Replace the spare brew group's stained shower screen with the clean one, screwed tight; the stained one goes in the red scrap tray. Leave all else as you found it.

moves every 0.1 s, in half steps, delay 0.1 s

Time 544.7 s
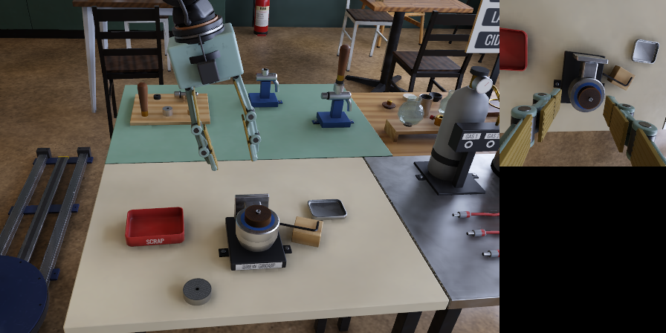C533 R501624444525597495596476512063e402454466

R547560488506500523460
R552572484507500525500
R548572486504502524500
R535560490503502516500
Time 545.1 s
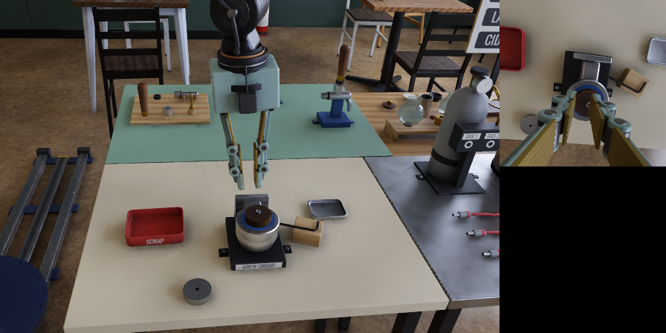C533 R511637441506600499599494511017e418471462

R523550494500500506500
R509534497500500500500
R503524501
R498516501
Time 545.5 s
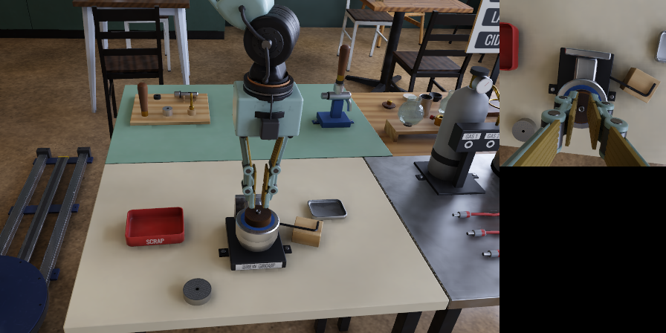C533 R515647440499600500599501511016e428485460

R500508500
R500504500
hold
R500500500
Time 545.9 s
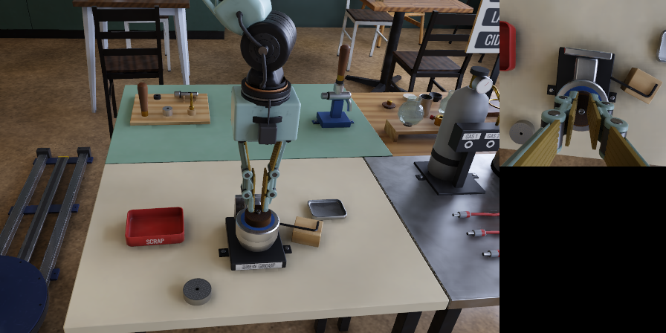C533 R515649440500600500599500510016e429486459

hold
R502500499
R509502501
R515504499
R511504488
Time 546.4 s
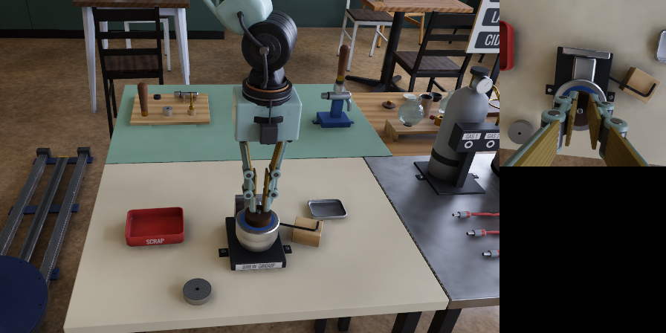C533 R516649440500600500599500510017e429486459

R510502473
R510502463
R508502463
R493502475
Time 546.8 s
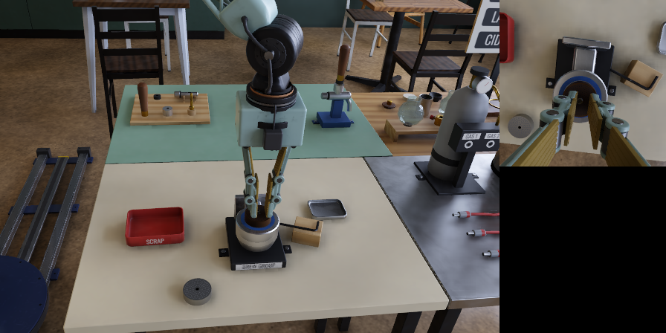C533 R517650435499600501599501510018e430489457

R481502488
R480500509
R490500527
R492502537
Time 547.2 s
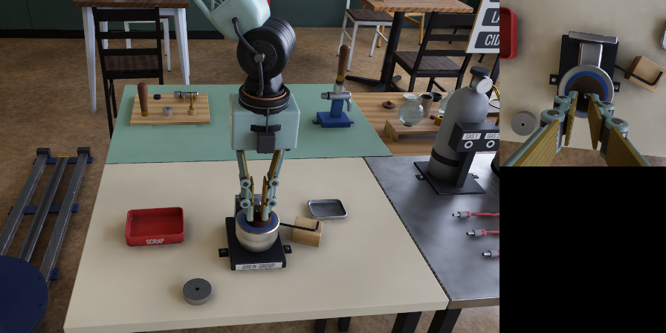C533 R514650434501600501599499510018e428487455

R493500536
R506500523
R520502508
R520500491
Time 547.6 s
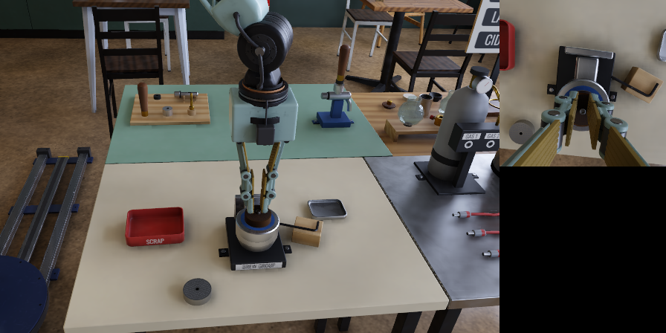C533 R515650440501600500599499510016e429485460

R512500473
R511500464
R507502466
R493502475
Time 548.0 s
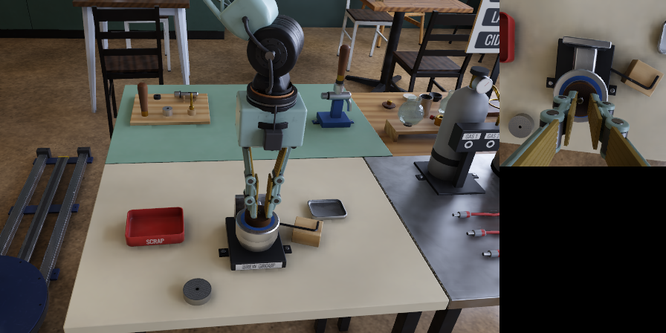C533 R517650435498600501599502511018e430489457

R482500489
R481500511
R490500527
R491500535
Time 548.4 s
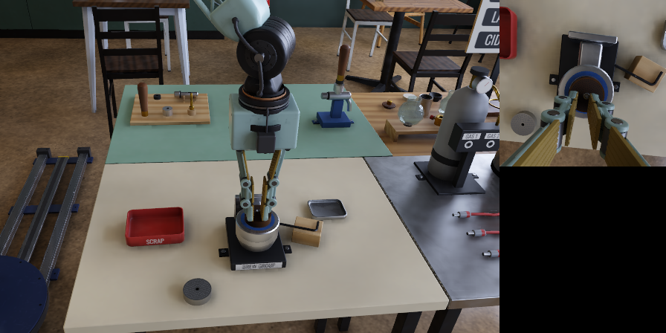C533 R514649434501600500599499510018e428487455

R495502534
R508502523
R520502510
R519502489
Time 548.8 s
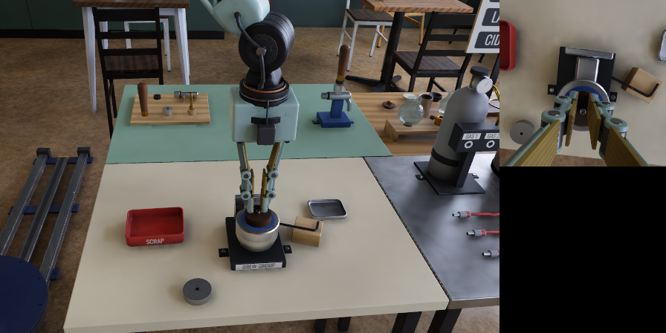C533 R515650440500600500599500510016e429486459

R510498473
R511500464
R508500463
R495500474
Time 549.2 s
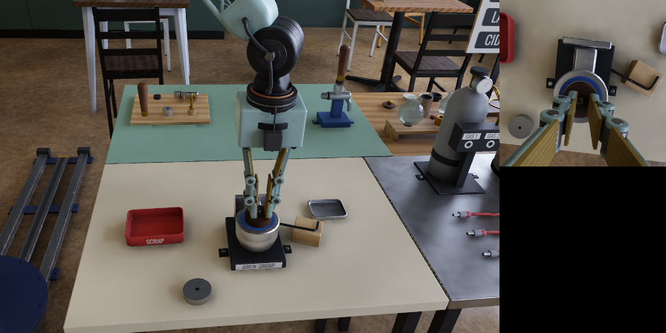C533 R517650435499600501599501510018e430489457

R482500489
R479498512
R490498527
R492500537
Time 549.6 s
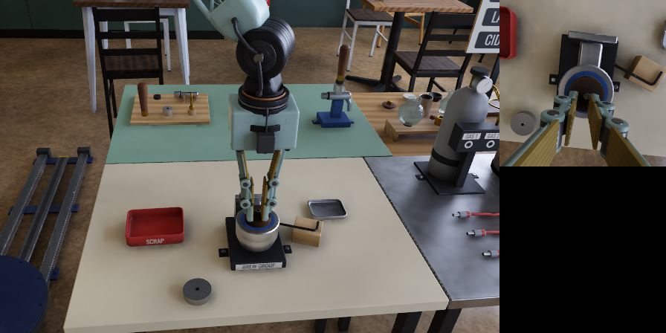C533 R514650434502600500599498510018e428486455

R493500536
R506500523
R520500508
R521500488
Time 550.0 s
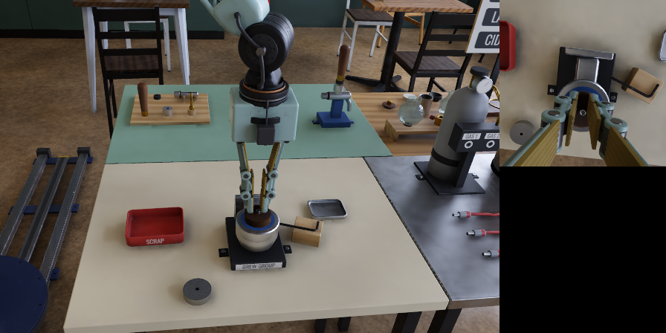C533 R515650440500600500599500511016e429486460

R512500473
R510500463
R509500465
R494500477
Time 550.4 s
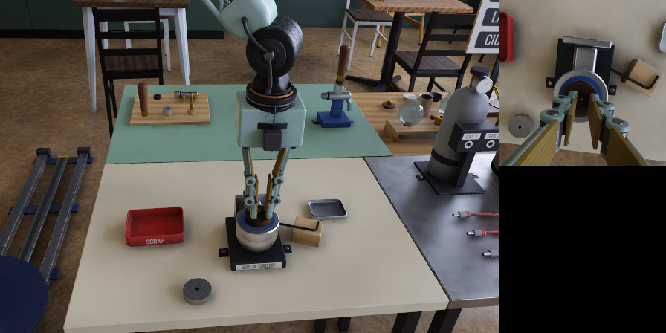C533 R517650434499600500599501510018e430489457

R480500490
R481500511
R490500527
R491500535
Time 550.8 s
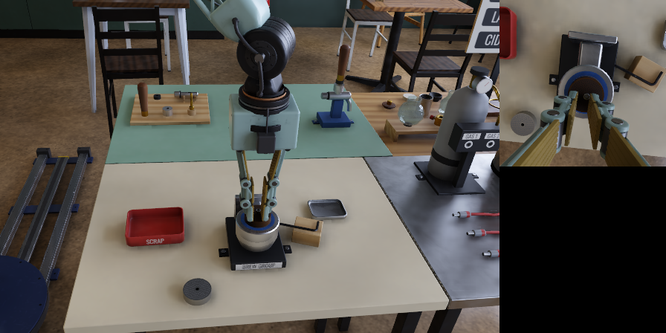C533 R514650434501600500599499510018e429487455

R493500534
R507500525
R520500510
R521500488
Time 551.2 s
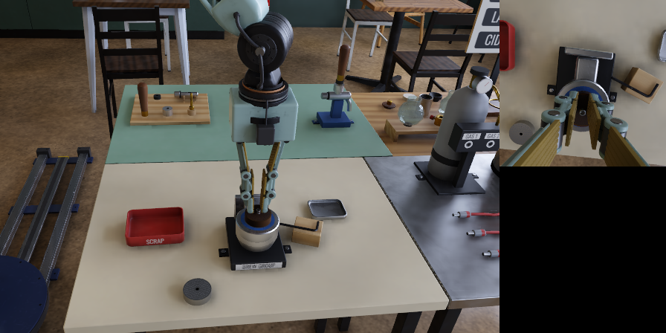C533 R515650440501600500599499510016e429486460

R512500473
R511500464
R507500466
R493500475
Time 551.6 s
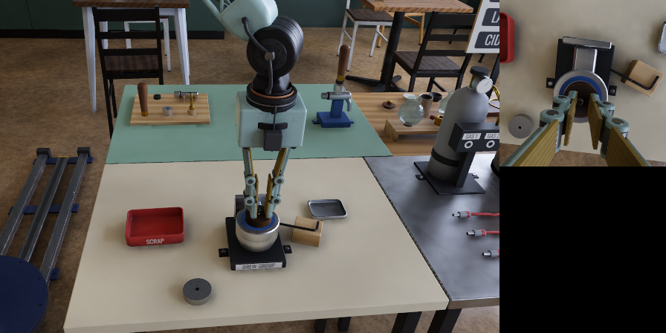C533 R517650435499600501599501510019e430489457

R480500492
R479500524
R489498548
R497500541
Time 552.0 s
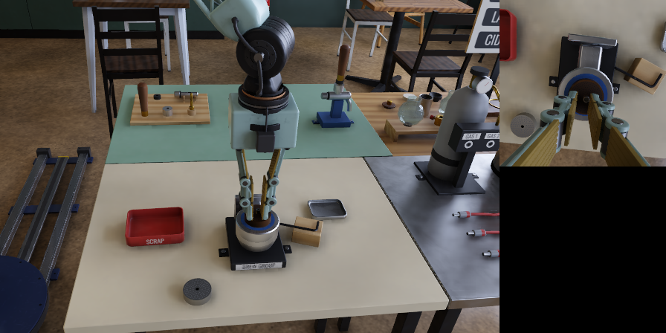C533 R514650435501600500599499510018e428486456

R507500519
R508500504
hold
hold
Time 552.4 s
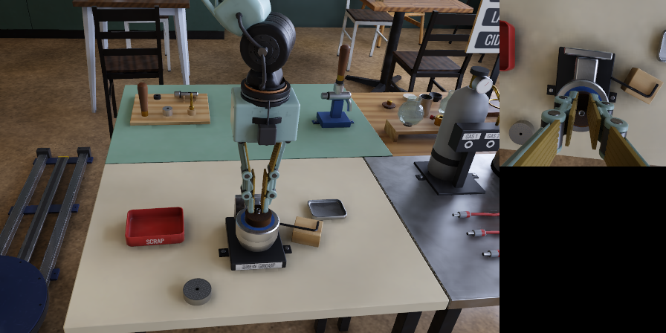C533 R515650440500600500599500511016e429486460

hold
R507500502
R515500499
R513500487
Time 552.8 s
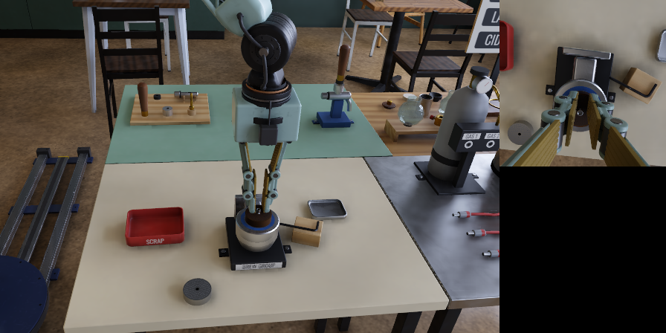C533 R516650440500600500599500510017e429486459

R510500473
R511500464
R508500463
R493500475
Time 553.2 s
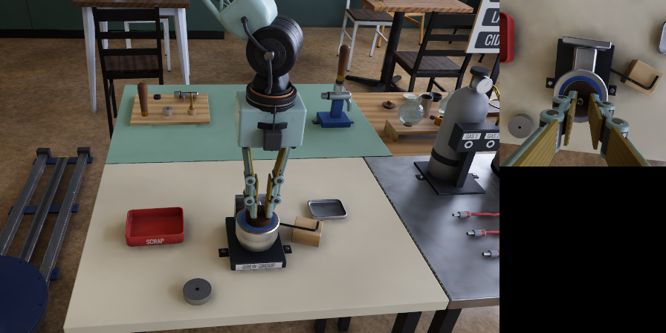C533 R517650435499600501599501510019e430489457

R480500492
R479500524
R489500548
R498500543
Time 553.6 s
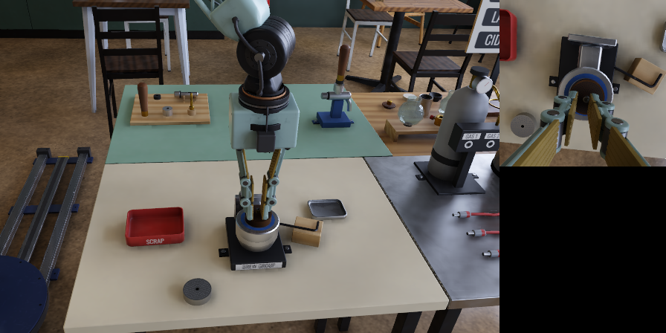C533 R514650435501600500599499510018e428486456

R506500517
R509498489
R506494475
R504494480
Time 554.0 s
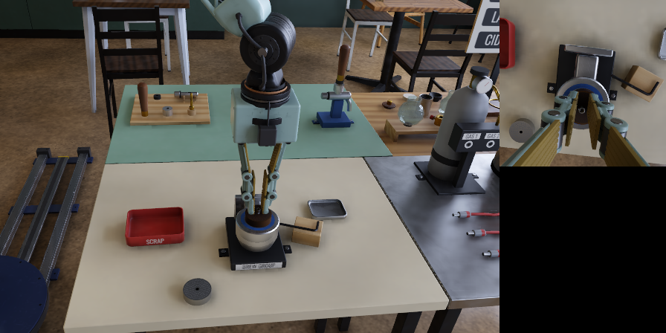C533 R515649438500600500599500510016e429486459

hold
hold
hold
R500500500500500500483
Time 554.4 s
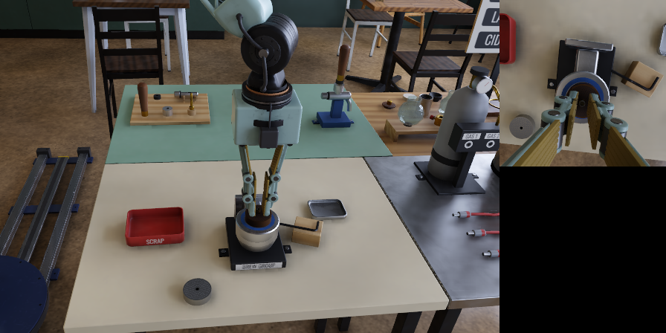C533 R515649436500600500599500511016e429487457

hold
hold
hold
hold
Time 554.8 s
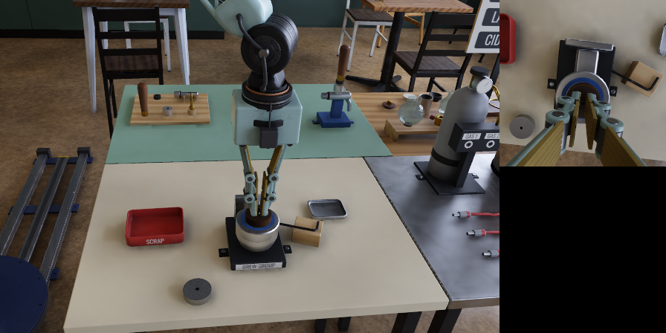C533 R515649436500600500599500511009e429487457

hold
R500500500498482501500
R500500500498450501500
R500500500500428500500
R500500500500422500500
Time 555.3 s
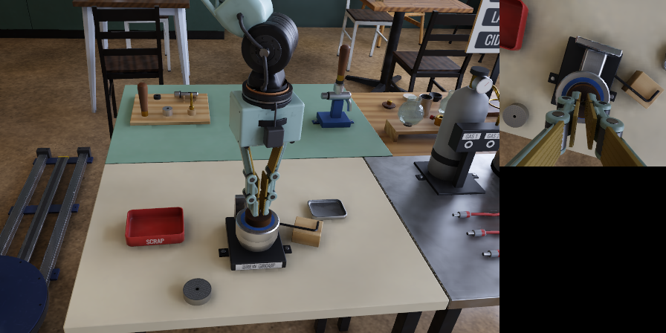C533 R515649436500600500594500535008e429487458

R500500500500422500500
R500500500500424500500
R500500500500424500500
R500500500500422500500
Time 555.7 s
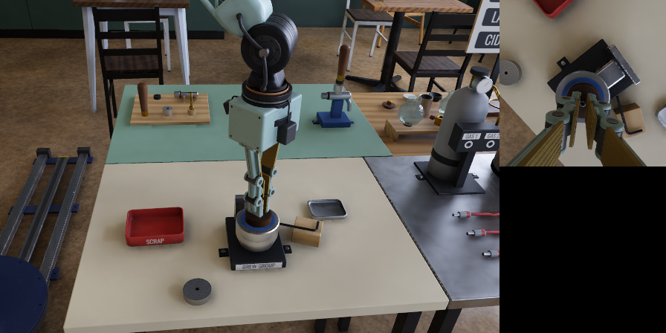C533 R515649436500600500557500582008e429486458

R500500500500422500500
R500500500500422500500
R500500500500422500500
R500500500500422500500
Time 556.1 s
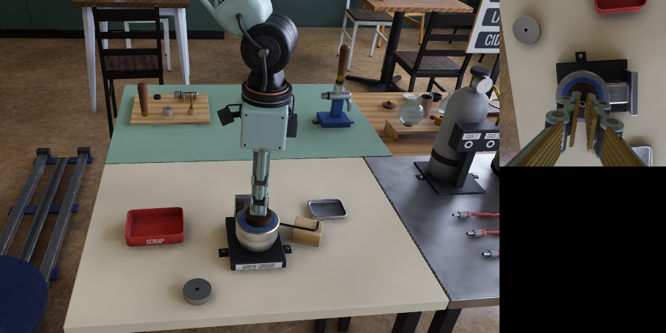C533 R515649436500600500500500600008e429486457

R500500500500424500500
R500500500500424500500
R500500500500422500500
R500500500498422501500
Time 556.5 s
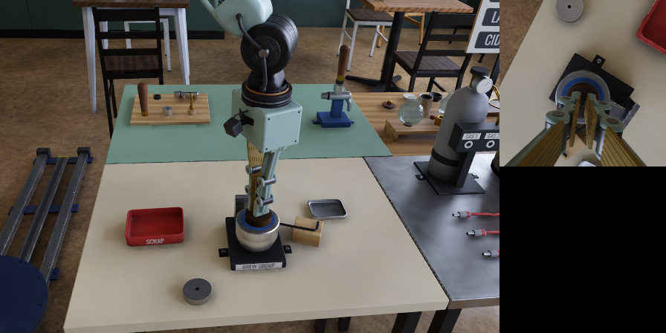C533 R515649436500600500443500582008e429486457

R502500499498422501500
R500500500500422500500
R500500500500424500500
R500500500500422500500
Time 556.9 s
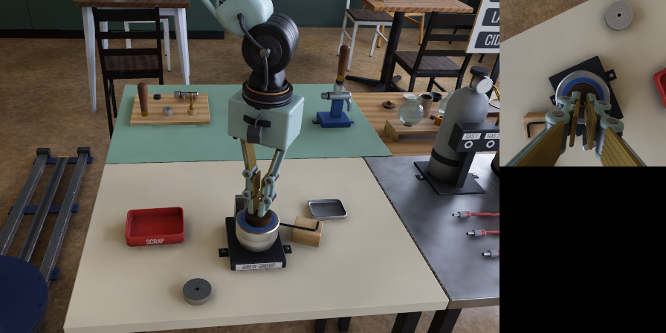C533 R515649436500600500406500535008e429487458

R500500500500424500500
R500498500500448500500
R500494500500478500500
hold
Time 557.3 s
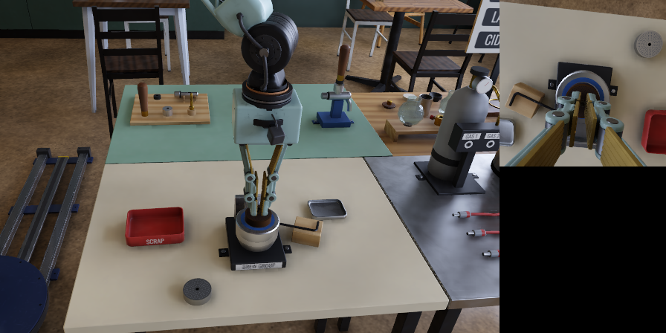C533 R515649436500600500401500490008e429486458

R500498500
hold
hold
R500494500
R499490498
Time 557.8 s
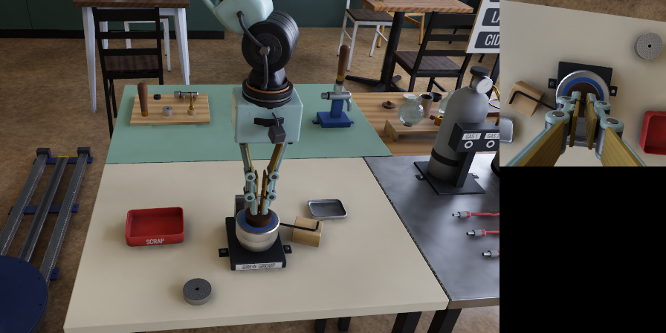C533 R515648436500600500401500489008e429486458

R496482495500502500500
R489478487500506500500
R473482471500512500500
R457492456502520499500
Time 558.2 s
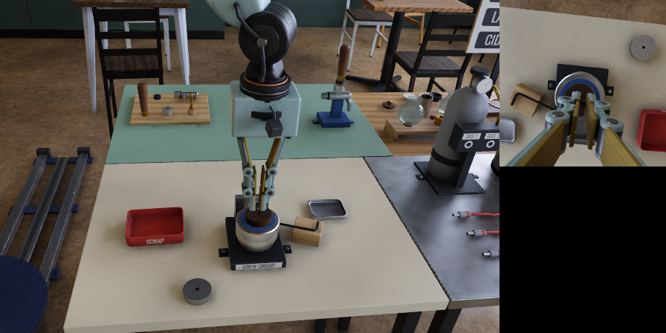C533 R513644434500600499400500492008e427484457

R444508441503528501500
R433524430501532502500
R430540425501534502500
R430546425501534502500
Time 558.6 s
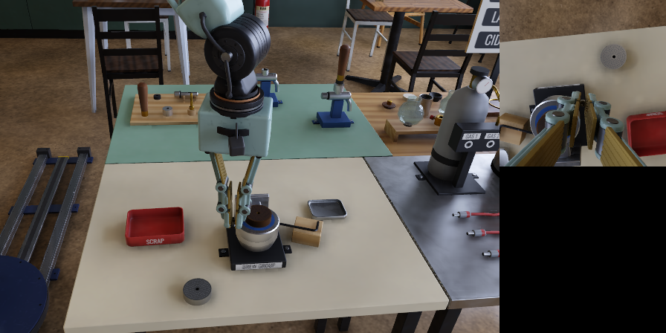C533 R501647420501600501401501514008e421479449

R437544433499532503500
R449540446499528503500
R464530462496520501500
R477520476496512501500
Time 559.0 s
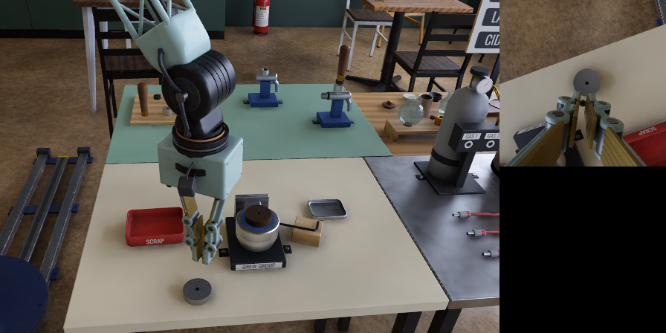C533 R488657407501600502407500537008e418481437

R489508491
hold
hold
hold
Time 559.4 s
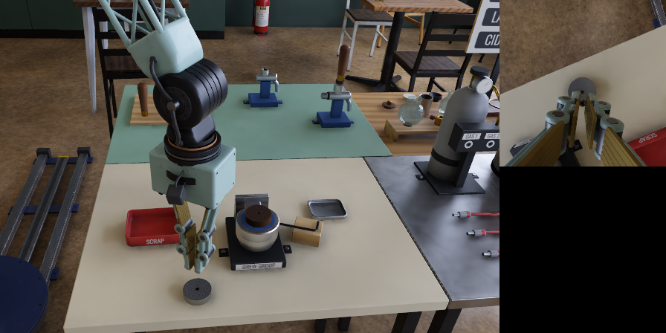C533 R486658405500600500408500540008e418482435

hold
R500510500
R499520498
R501534497
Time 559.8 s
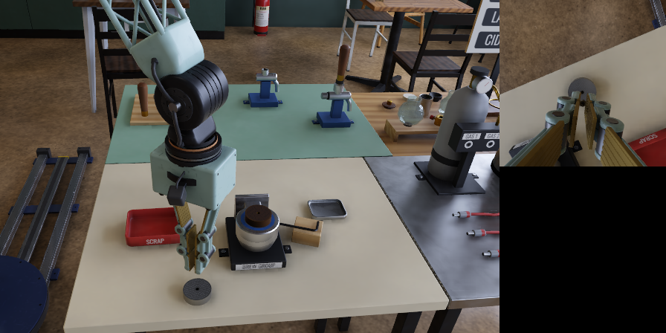C533 R486660405500600500408500540008e418483435

R502542499
R500548500
R500542500
R500530500
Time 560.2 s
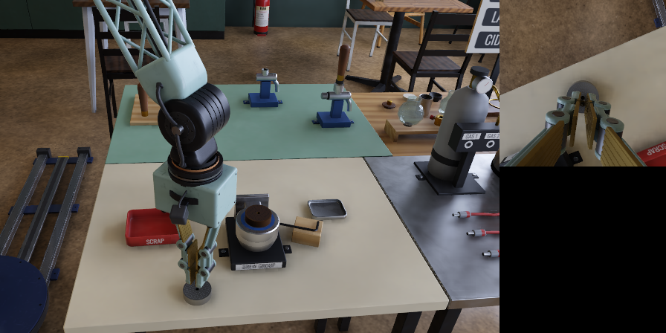C533 R486669404499600500408499540008e422489433

R500522500
R498512501
R500506500
hold
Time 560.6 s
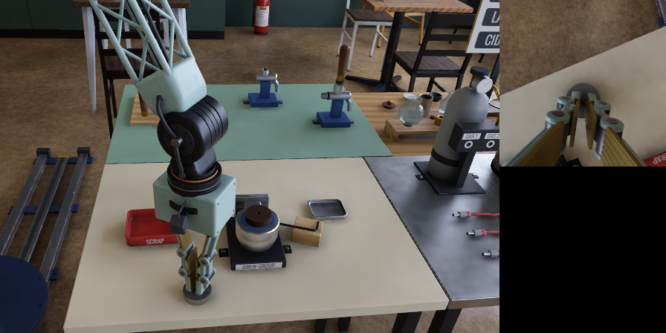C533 R486673404500600500408500540008e424492432

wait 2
R500502500500500500510
R500502500500500500505
R500500500
hold
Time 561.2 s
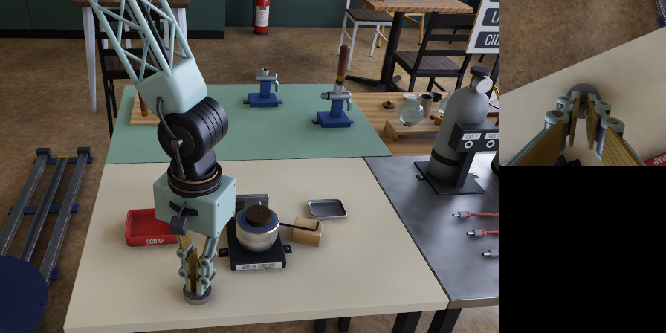C533 R486674404500600500408500540015e424492432

hold
hold
R500494500500500500506
R500488500
R502476506496496499500
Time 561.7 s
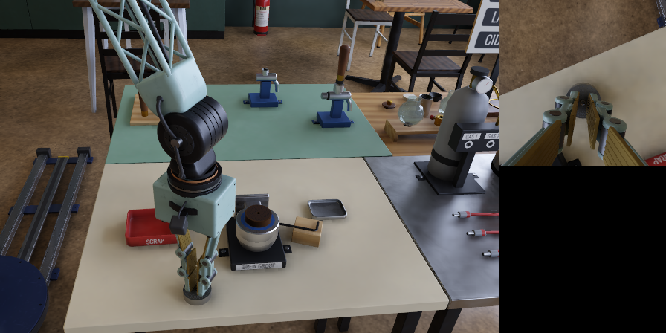C533 R486673404500600500408500540014e424492432

R506466511489490499540
R513456519480480498540
R517452526472470499540
R519454531470466498535
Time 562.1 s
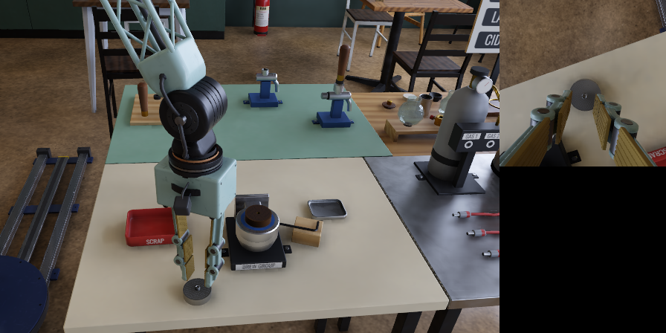C533 R487666406502600493405504532043e422486439

R522460533473466496500
R524464532475466496500
R522464533475468496500
R522462533477468495500
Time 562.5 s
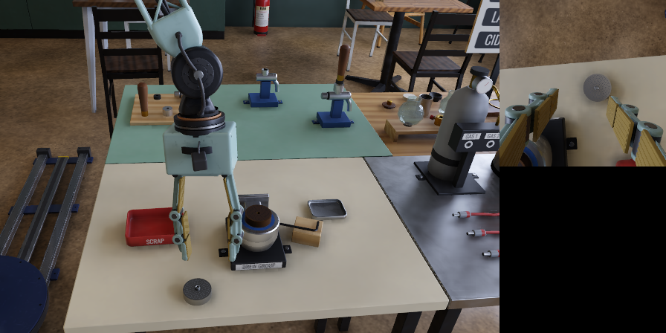C533 R492657413509596475401511505078e421477453

R522464533478466497500
R523464535476466498500
R523462535476468498500
R523466535476468498500
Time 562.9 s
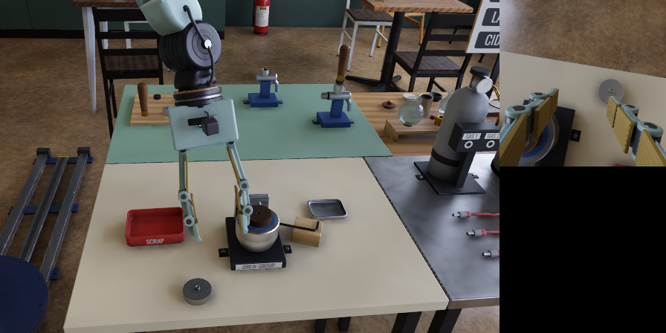C533 R496649420520591463403512478078e419472464

R522470533473468496500
R522476533473470496500
R524486532473470495500
R524498532473470495500
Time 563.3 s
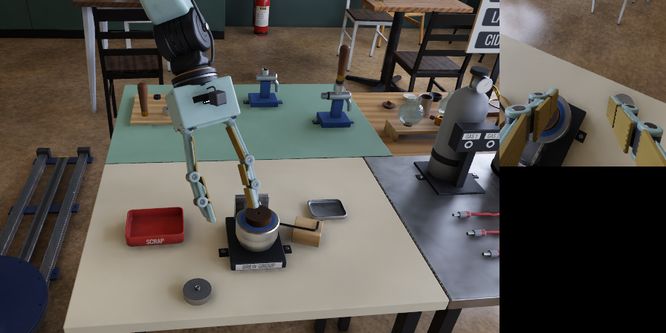C533 R501642428532582453412507453078e418469474

R524506532475468494500
R526514533478468491500
R526522533481468488500
R528530526487472487500
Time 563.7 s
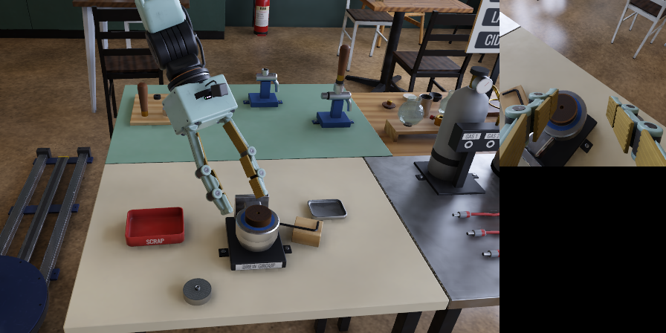C533 R506643435547571448426501433078e422473481

R526530514492480490500
R521530499496488495500
R516524492499494496500
R511516490
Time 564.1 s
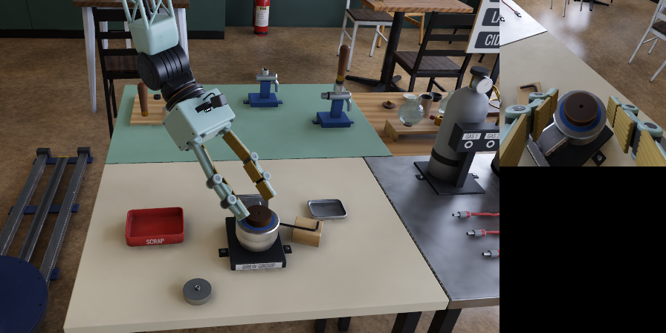C533 R512649439559564451437499422078e429481482

R506510494502500499469
R503504497
hold
hold
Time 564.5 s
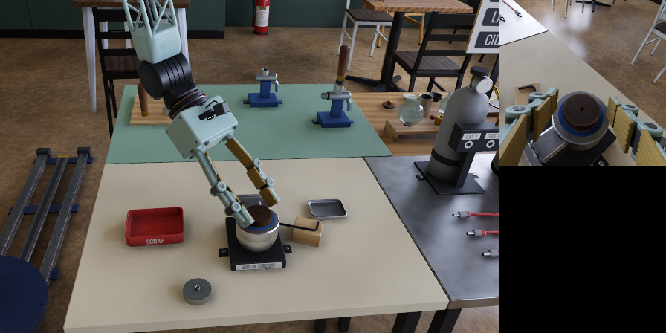C533 R514651437560564452437500422077e431484480

R499500498
hold
hold
hold
R500496500
